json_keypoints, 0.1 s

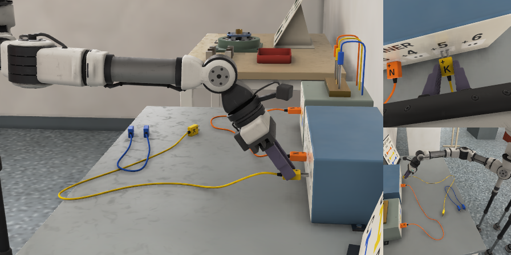R 967 -269 61, 58 1 -82, 3 -100 0, 24. Camera 974 -1332 452, -17 95 -28, 99 17 -2
{"arm": {"points": [898.2, -270.7, 159.2, 966.8, -247.0, 61.1, 967.9, -290.9, 61.1]}}

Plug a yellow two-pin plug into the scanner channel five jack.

{"arm": {"points": [903.8, -270.9, 159.1, 972.8, -259.3, 61.1, 973.3, -279.3, 61.1]}}
